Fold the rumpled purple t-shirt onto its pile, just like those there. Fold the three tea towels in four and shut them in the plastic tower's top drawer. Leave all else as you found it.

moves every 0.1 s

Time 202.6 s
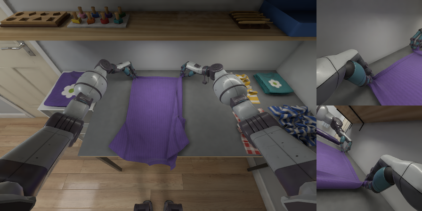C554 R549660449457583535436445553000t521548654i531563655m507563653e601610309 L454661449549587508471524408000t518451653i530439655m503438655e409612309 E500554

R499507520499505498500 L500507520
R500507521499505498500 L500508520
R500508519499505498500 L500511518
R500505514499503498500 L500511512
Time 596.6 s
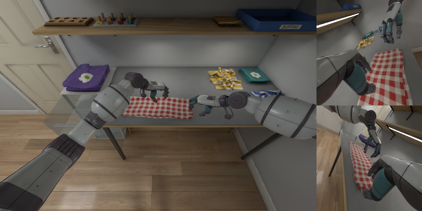C549 R562651381481597515420476555050t521523653i530593654m506593654e660573272 L507649408515598510414518452049t521477653i530407654m506407654e409620301 E500549

R497501505498491497500 L537502509498509504500
R497501505498491497500 L537501509498509504500
R498501506497491496500 L537501510499509504500
R497502505497491496500 L537502510499509503500
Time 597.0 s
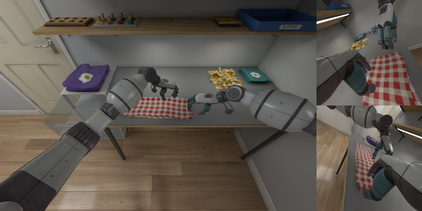C549 R561652383484598510412482544050t521523653i530593654m506593654e657576278 L522650412510599505407512464049t521477653i530407654m506407654e423615312 E500549

R498502505498491497500 L537501509498509503500
R497502505498491497500 L537502509498509504500
R497502506497491497500 L537502508498509504500
R496504506498491496500 L536504506499508504500
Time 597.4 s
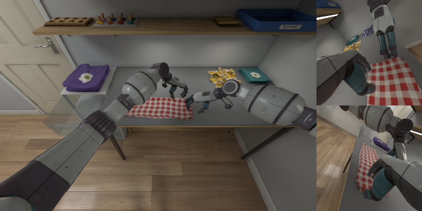C549 R560653385488599504406487532050t521523653i530593654m506593654e652578284 L538651416505600500403505477049t521477653i530407654m506407654e441607322 E500549

R497506505499491496500 L533506505500507504500
R496506504499491497500e490501516 L532507503500507505500
R496507504499491497500 L532508502500507505500e537479512
R495509505499491496500 L533509502500507505500e536473513
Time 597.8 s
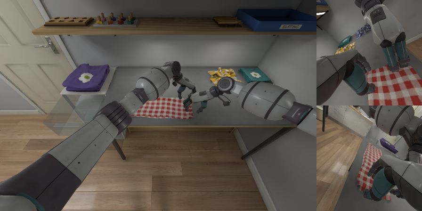C549 R559656386492600502402492519050t521523653i530593654m506593654e648579291 L551654417498600499401498487049t521477653i530407654m506407654e458599327 E500549

R496509505499492496500 L532509502500506505500e537468513
R496507504499494497500 L524507502500505504500e530474509
Le514487504
R499501500500499499500
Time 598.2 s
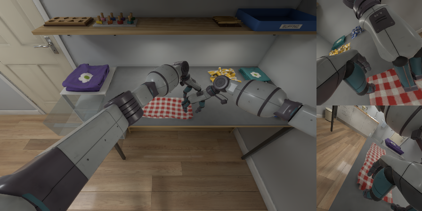C549 R557658387495600500401495512050t521523653i530593654m506593654e643580295 L559657417493600499400493493049t521477653i530407654m506407654e469589331 E500549

hold
hold
hold
hold
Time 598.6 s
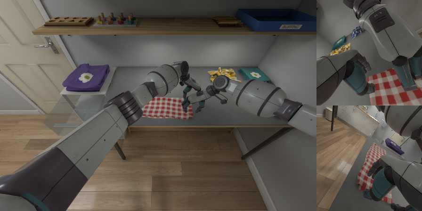C549 R558658388496600501401496512050t521523653i530593654m506593654e643580295 L559657417494600499400494493049t521477653i530407654m506407654e469589331 E500549

R501501501 L502501501
R501501500
hold
hold
hold
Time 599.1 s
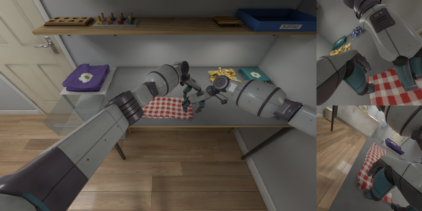C549 R558658388496600501401496512050t521523653i530593654m506593654e643580295 L559657418494600499400494493049t521477653i530407654m506407654e470589331 E500549

R499505500500499500500 L500506501500501500500
R499510500500498500500 L500511502e508496500
R499513500500498500500 L500513502500502499500e510495502
R499513501500498500500 L500511503500502499500e511493501
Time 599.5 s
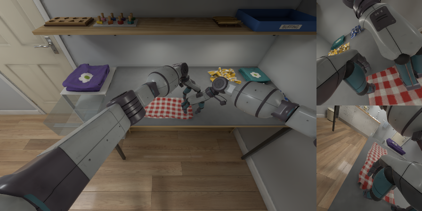C549 R558662388496600501401496510050t521523653i530593654m506593654e642582296 L559661419494600499400494495049t521477653i530407654m506407654e473588331 E500549

R498513500500498500500 L500513502500502500500e513493500
R497512500500498500500 L499512502500502500500e513494500
R499507500 L500507502e509497500
R500505499500499500500 L500504501e503499500
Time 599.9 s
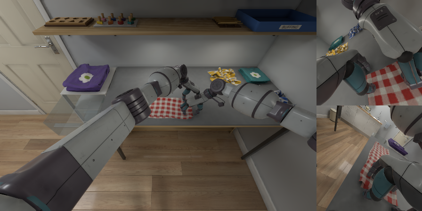C549 R557665388496600501400496507050t522522653i530593654m506593654e640584298 L559664420495600499400495497049t521477653i530408654m506408654e478585332 E500549

Le500501500
Li500498501m500499501
Lm500498501
Rt500503500i500499500m500499500 L499504501t500497500i500500501m500501501
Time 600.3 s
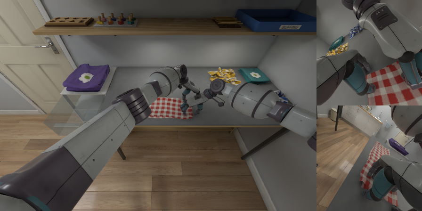C549 R557665388497600501400497507050t521523653i530593654m506593654e640584298 L560664420495600499400495497049t521477653i530408654m506408654e478585332 E500549

R499505501t500506500i500496500m500495500 L498504501t500494500i500503500m500504500
R498505501 L497504501i500505500m500505500
R497505501i500496500m500495500 L496504501t500495500i500505500m500505500e495498503
R496505501i500496500m500496500 L495504501t500496500m500505500e495497503
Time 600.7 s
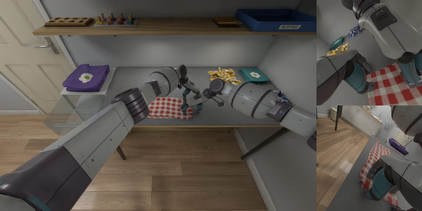C548 R556665388497600500400497507045t521523653i529588654m506588654e640584298 L559664420496600499400496497038t522470653i529410655m506413655e476585332 E500549

R496505501i500496500m500496500 L494505502t500496500i501506500m500505500e495498503
R496505501i500496500m500496500 L495505501t500496500i500506500m500505500e496499502
R496505500i500496500m500496500 L495505501t500496500i500507500m500505500e495499502
R495505500t500507499i500496500m500496500 L495505501t500496500i500507500m500505500e496498502
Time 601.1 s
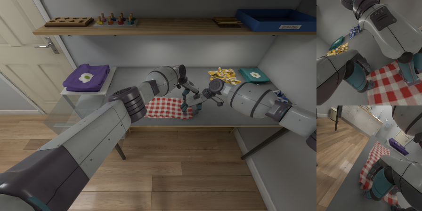C549 R555665388497600501400497507040t521523654i529583654m506583654e639584298 L558664420496600499400496497029t522466653i530414655m506420655e474584333 E500549

R496505500i500496500m500496500 L495505501t500496500i500508499m500505500e496498502
R496505501t501507500i500496500m500496500 L495505501t500496500i500508499m500505500e496499502
R496505501t501507500i500496500m500495500 L495505501t500496500i500508499m500505500e496499502
R495505500i500496500m500495500 L495505501t499496500m500505500e496498502
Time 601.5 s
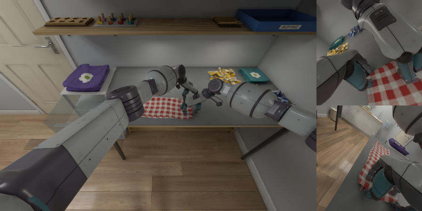C549 R554665389497600501400497507033t521524654i529578654m506577654e639584299 L557664420496600499400495497017t522461653i530421655m506426655e472583334 E500549

R495506500t500509499i500496500m500495500 L495505501t499496500i500505500m500505500e496498502
R496506500i500496500m500495500 L495504501t500495500i500505500m500506500e496498502
R496506500t500509499i500496500m500495500 L495505501t500495500i500505500m500506500e496498502
R495506500t500508500i500495500m500495500 L495505501t500495500i500506500m500506500e496498502
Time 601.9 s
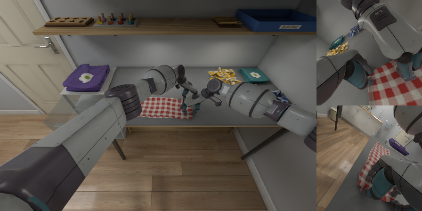C549 R553665389497600501400497507024t521528653i529573655m506571654e639584299 L556664420495600500400495497008t522457654i530426655m506431655e470582335 E500549

Rt500508500i500495500m500495500 L495505501t500494499i500506499m500507499e496500501
R496506500t500509500i500495500m500495500 L494505501t500493499i500507499m500502499e496502501
R496506500t501511499i501495500m500495500 L495505501t499493499i500506500e496502500
R495506501t501511499i501494500m500495500 L495505501
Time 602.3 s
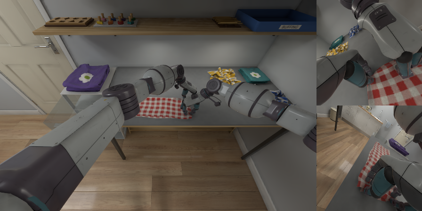C548 R552665389497600501400497507014t521532654i530568655m506564655e638584300 L554664420495600500400495497000t523452654i530432655m506432655e469582335 E500549

Rt501511499i500494500m500495500 Lt499495500i500506500
Rt500510499i500494499 Lt499499499i500507499
Rt500510499 Lt500484494i499513495m501508497
Rt500510499 Lt502469487i499523490m501513494
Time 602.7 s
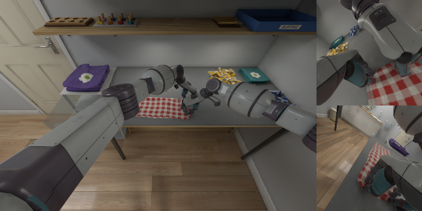C548 R552665389497600501400497507002t521538654i530561654m506560655e638584300 L554664420495600499400495497000t522452654i529434656m506434655e468582335 E500549

Rt501510499 Lt504458480i498528486m501516492
Rt501510499
R499506500t501510499 Lm501512494
Rt501510499
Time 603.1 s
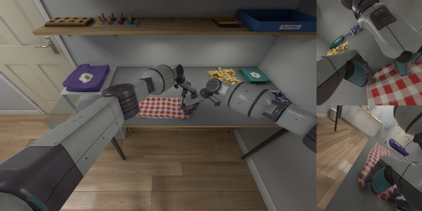C549 R552665389497600501400497507000t521542655i530562654m506561655e638584300 L554664420495600500400495497000t523451654i531434656m505438653e468582335 E500549

Rt500510499
Rt501508499i499500500
Rt502521493i499490496m501495497
Rt504535486i498480491m501490494
Rt506544479i498473487m501487492
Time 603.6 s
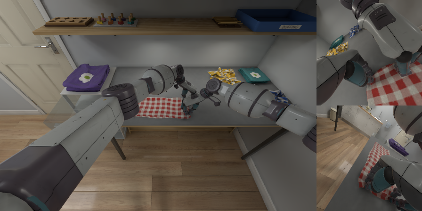C549 R552665389497600501400497507000t521545654i531562654m506560654e638584300 L554664420495600500400495497000t523451654i531434656m505438653e468582335 E500549

hold
Ri496476488
hold
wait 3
R499503498 L499502501
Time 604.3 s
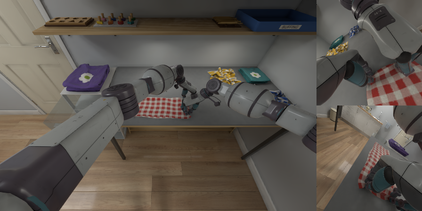C549 R552665389496600501400496506000t522546654i530560654m510560654e638584300 L554664420495600500400495497000t523451654i531434656m505438653e468582335 E500549

R498500498 L498498501
R498496499 L498495501
R498493499 L497492501
R497491499 L496490501
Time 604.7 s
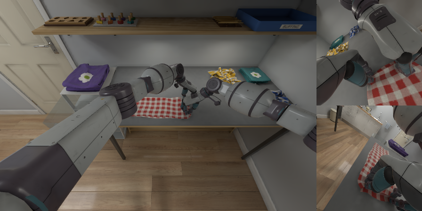C549 R551663388496600501400496506000t522546654i530560654m510561654e638584299 L553662419495600499400495497000t523451654i531434656m505438653e466581335 E500549

R496490498 L494490500500500499500
R495490498 L494489500500500498500
R495490499 L493490501500500498500
R494490499 L494490501500500498500
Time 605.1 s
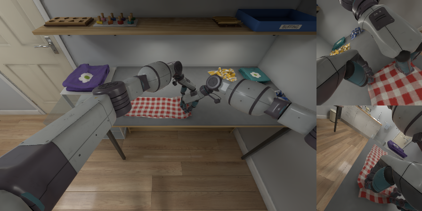C549 R549659389496600501400496506000t522546654i530560654m510561654e639582300 L551657419497600500400497497000t523451654i531434656m505438653e460580336 E500549

R494490499 L494490501500500498500
R495490499 L494490501500500498500
R495491499 L494490501499500498500
R497495499 L496494501
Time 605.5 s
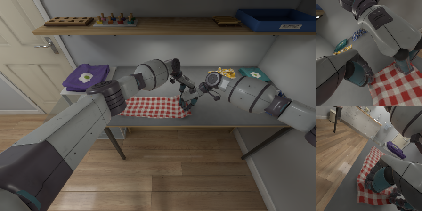C549 R547654389496600501400496506000t522546654i530560654m510561654e639581301 L549653420499600500400499497000t523451654i531434656m505438653e455580337 E500549

L498498501500500499500
R500501498
hold
R501502498 L500502500
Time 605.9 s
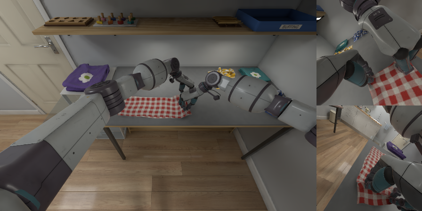C549 R546653389496600501400496506000t522546654i530560654m510561654e638581301 L549652420500600500400500497000t523451654i531434656m505438653e454580337 E500549

R503506498 L503505500
R506510498 L506509500
R509512498e502501497 L508511500
R510513498e503501497 L508512501
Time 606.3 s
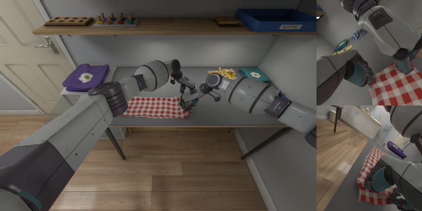C549 R549657389496600501400496506000t522546654i530560654m510561654e639582300 L551655419500600499400500497000t523451654i531434656m505438653e457581336 E500549

R509512498e502502497 L508511501e513498500
R508513498 L508511500e513497500
R508511499 L507509501e513497499
R507511498 L507510500e513500499
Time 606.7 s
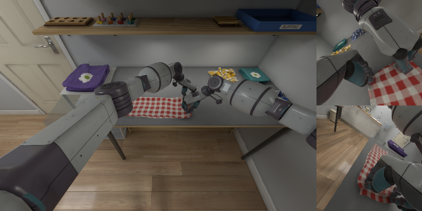C549 R552661389496600501400496506000t522546654i530560654m510561654e639583299 L554660419500600499400500497000t523451654i531434656m505438653e463580336 E500549

R505508497499500501500 L505507500e508500499
hold
hold
hold
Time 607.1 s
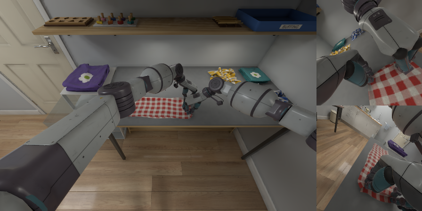C549 R553663388495600500400495506000t522546654i530560654m510561654e639584298 L555661419500600500400500497000t523451654i531434656m505438653e465580336 E500549

hold
hold
hold
R501500499t505540481i498477488m497488493
R502500499t502522491i499494497m497500498
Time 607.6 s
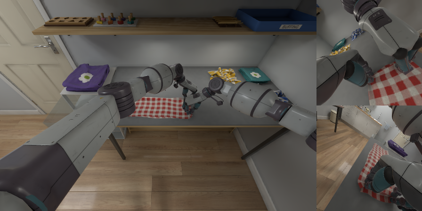C549 R554663388495600500400495506000t521546654i530561654m509560654e639584298 L555662419500600500400500497000t523451654i531434656m505438653e465580336 E500549

Rt500489499i500523502m498527502
R502501498t500467500i500541501m499542502
R503501499t501459500i499535500m499534500
R503500500t500474499i500523498m500518498
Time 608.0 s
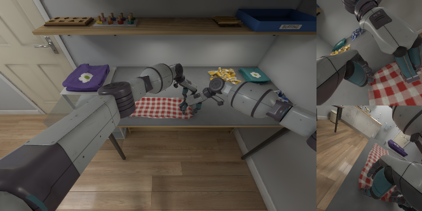C549 R554663388495600500400495506057t521520654i530596656m506597656e640584298 L555661420500600500400500497000t523451654i531434656m505438653e465580336 E500549

R502500500t500492499m500507499
R502500500
R502499500i500501500
R501497500
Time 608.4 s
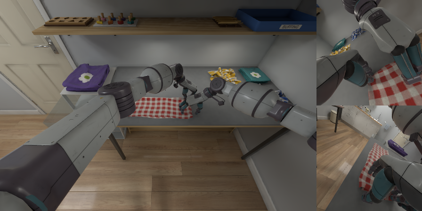C549 R555663388495600500400495506072t521512653i530604654m506604655e640583297 L555661419500600500400500497000t523451654i531434656m505438653e465580336 E500549

R500497500
R500497500
R499498500
R499497500
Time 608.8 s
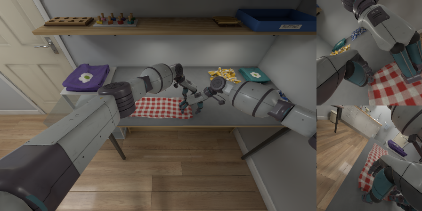C549 R555662388495600500400495506072t521512653i530605654m506604655e640583297 L555661419500600500400500497000t523451654i531434656m505438653e465580336 E500549

R500498500501500501500
R500497500
R500498499
R500497500
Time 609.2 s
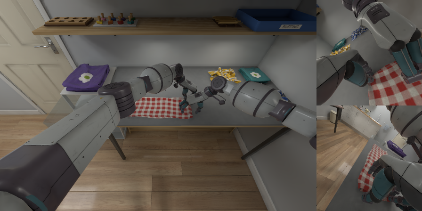C549 R555661388494600501400494506072t521512653i530605654m506604655e641583297 L555662419500600500400500497000t523451654i531434656m505438653e465580336 E500549

R500497500
R499497500
R499497500
R500498500500500501500
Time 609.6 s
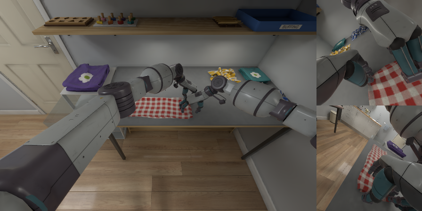C549 R555659388494600501400494506072t521512653i530605654m506604655e641582297 L555662419500600500400500497000t523451654i531434656m505438653e465580336 E500549

R500497500
R500498500
hold
hold
hold
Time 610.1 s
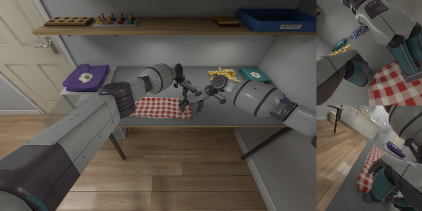C549 R555658388493600501400493506072t521512653i530605654m506604655e641582296 L555662419500600500400500497000t523451654i531434656m505438653e465580336 E500549

hold
hold
R499499500
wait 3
R500505501
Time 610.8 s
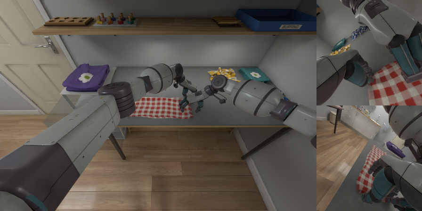C549 R555658388493600501400493506072t521512653i530605654m506604655e641582297 L555662419500600500400500497000t523451654i531434656m505438653e465580336 E500549

R499510503500499500500
R499513504
R499512504500499500500
R499512504500498500500
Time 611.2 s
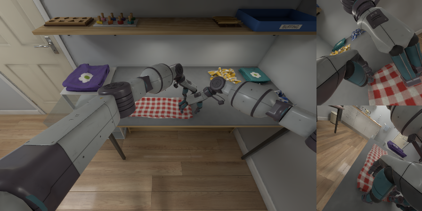C549 R554663389493600501400493505072t521512653i530605654m506604655e639585298 L555662419500600500400500497000t523451654i531434656m505438653e465580336 E500549

R498512503
hold
hold
hold
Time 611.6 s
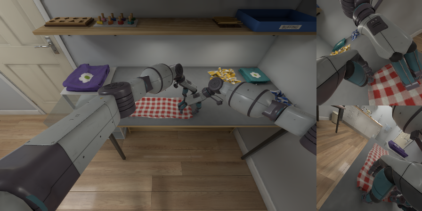C549 R554665391494600501400494504073t522511653i530605654m506604655e637586300 L555662420500600500400500497000t523451654i531434656m505438653e465581336 E500549

R501505500
Rt500502500i500498500m500498500
R499505500t499505500i500495500m500495500
R498505500t499505500i500495500m500495500
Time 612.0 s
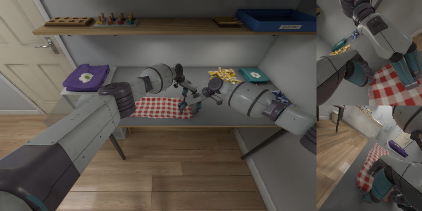C549 R554665391495600501400495504070t522512653i530602654m506602655e637586300 L555662420500600500400500497000t523451654i531434656m505438653e465580336 E500549

R497505500i500495500m500495500e499500501
R496505500i500495500m500495500
R496505500i500495500m500495500
R495505499t499506500i500495500m500495500
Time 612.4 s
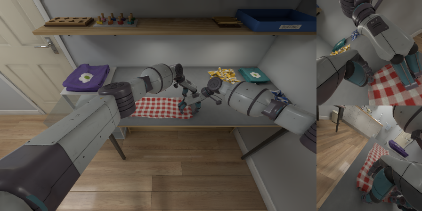C549 R553665391495600500400495504064t522511653i530596655m506595655e637585300 L555662420500600500400500497000t523451654i531434656m505438653e465580336 E500549

R495505499i500495500m500495500
R495505499i500495500m500495500
R495505500i500495500m500495500
R495505500i500495500m500495500
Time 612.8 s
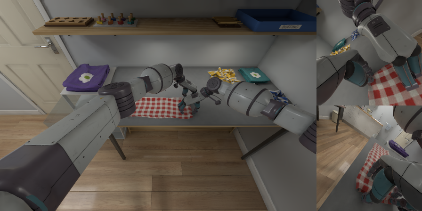C549 R552665391495600501400495504059t521510653i530590655m506589655e636585301 L555662420500600500400500497000t523451654i531434656m505438653e465580336 E500549

R495505499t500508500i500495500m500495500
R495505499i500495500m500495500
R495505499t500508500i500495500m500495500
R495505500t500509500i500495500m500495500
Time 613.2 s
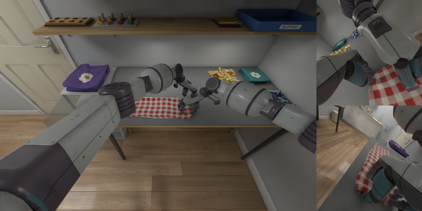C549 R551665391495600501400495504051t521511653i530583655m506583655e636585301 L555662420500600500400500497000t523451654i531434656m505438653e465580336 E500549

Ri500495500m500495500
R496505499t500509500i500495500m500495500
R495505499t500509500i500495500m500495500
R495505499t500510500i500495500m500495500
